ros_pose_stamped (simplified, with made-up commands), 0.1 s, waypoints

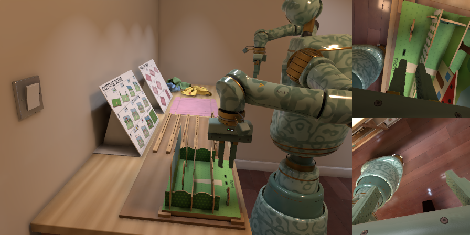R 283 -384 231, -1 0 -100, 0 -100 0, 110. L 247 578 122, 0 0 -100, 96 29 0, 17. Base. Camera 143 1210 461, 35 -88 -32, -92 -39 3
right_pose: {position: {x: 0.2831, y: -0.3842, z: 0.2313}, orientation: {x: 1.000, y: -0.002, z: -0.004, w: 0.001}}
right_gripper: {position: 0.1100}
left_pose: {position: {x: 0.2471, y: 0.5779, z: 0.1220}, orientation: {x: -0.597, y: -0.802, z: -0.002, w: 0.000}}
left_gripper: {position: 0.0171}
base: {forward: 0.0000, left: 0.0000, turn_left: 0.000}

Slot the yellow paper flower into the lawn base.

right_pose: {position: {x: 0.2841, y: -0.3833, z: 0.2319}, orientation: {x: 1.000, y: -0.002, z: 0.002, w: 0.001}}
left_pose: {position: {x: 0.2664, y: 0.5318, z: 0.1220}, orientation: {x: -0.595, y: -0.804, z: 0.000, w: -0.001}}
base: {forward: 0.0003, left: -0.0005, turn_left: 0.000}
